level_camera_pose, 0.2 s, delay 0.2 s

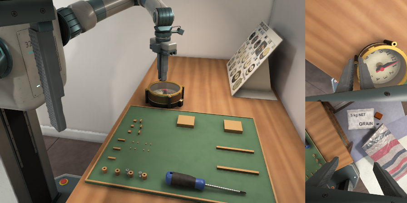R -156 161 216, 0 100 0, -74 0 -67, 92. L 41 427 1010, 0 100 0, 58 0 -81, 13. Base. Camera 508, 0 48 88, 100 0 0
R461540304500600500426500433092 L510607502500600500558500419013 B500500500

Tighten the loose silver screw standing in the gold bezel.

L510607502499600500567501426013
